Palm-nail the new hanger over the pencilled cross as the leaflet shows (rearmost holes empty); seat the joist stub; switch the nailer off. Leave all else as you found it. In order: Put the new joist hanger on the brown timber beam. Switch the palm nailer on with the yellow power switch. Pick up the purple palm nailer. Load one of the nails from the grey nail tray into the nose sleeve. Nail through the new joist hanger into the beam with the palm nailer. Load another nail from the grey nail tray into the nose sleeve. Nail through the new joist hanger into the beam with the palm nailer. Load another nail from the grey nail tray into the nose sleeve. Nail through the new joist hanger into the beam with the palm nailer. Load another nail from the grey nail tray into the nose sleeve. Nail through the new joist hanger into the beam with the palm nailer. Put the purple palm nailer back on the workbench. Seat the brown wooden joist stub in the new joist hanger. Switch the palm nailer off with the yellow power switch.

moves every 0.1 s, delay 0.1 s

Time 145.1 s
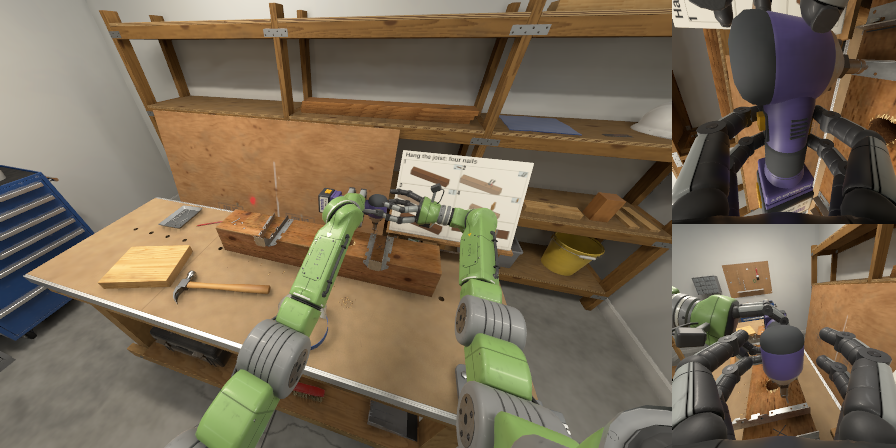C538 R543600404409502542542508590079t518453646i518548647m482547647r482453646e572604304 L518607412523544587490590457045t519536646i518476645m482475646r482531645e474604290

R497508499t500501500i500497500m500497500r500503500 L497504498i497534485m497536483r498456481
R499504497i500499500m500500501r500500501 L499500496i497534485m497536483r498456481
R500501496m500501500r500499500 L499498496i497534485m497536483r498456481
Rm500501500r500499500 L499497496i497534485m497536483r498456481
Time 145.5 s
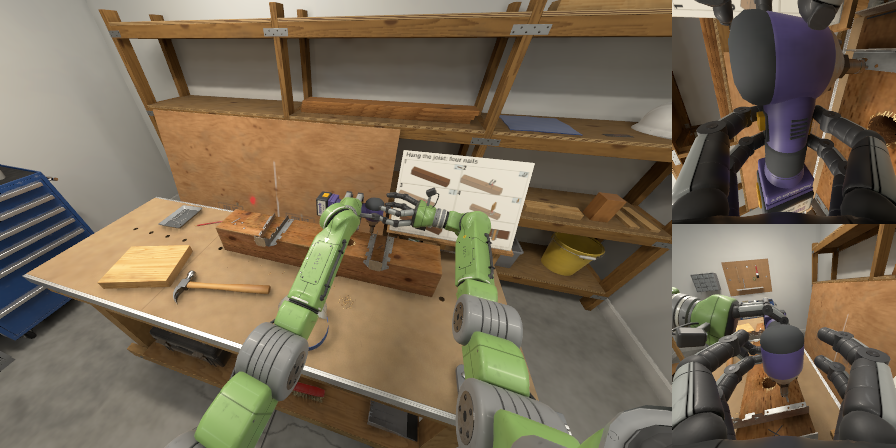C538 R542604405409502542542507590076t518454646i518546647m482545647r482455647e572605304 L517611413523543587490590458045t519536646i518476645m482475646r482531645e473606289

R498499497 Li497534485m497536483r498456481
Li497534485m497536483r498456481
Li497534484m497536482r498456480
R499498497 Li497534484m497536482r498456480
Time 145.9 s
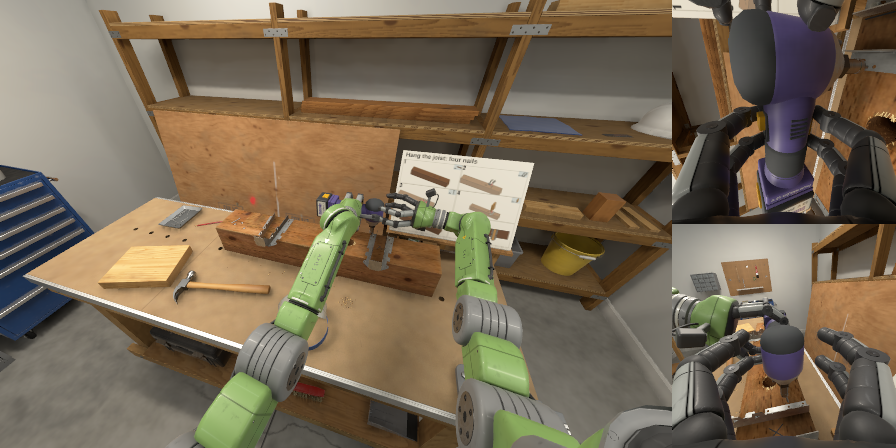C538 R541604405409502542543507590076t518454646i518546647m482546647r482454647e572605304 L517612413523543587490590458045t519536646i518476645m482475646r482531645e473606289

Li497534485m497536483r498456481
R497498498 Li497534485m497536483r497456481
R491498500 Li497534485m497536483r497456481
R485498502501499501500 L498494496i497534485m497536483r497456481
